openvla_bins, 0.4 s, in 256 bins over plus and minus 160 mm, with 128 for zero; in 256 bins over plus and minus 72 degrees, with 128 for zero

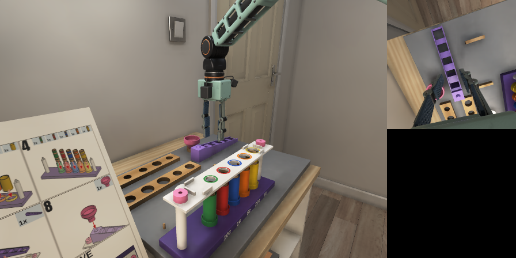R 70 14 758, 1 95 31, 72 20 -66, 50. Base. Camera 345, -1 -95 -32

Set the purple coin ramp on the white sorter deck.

129 129 132 128 125 127 92 128 128 128
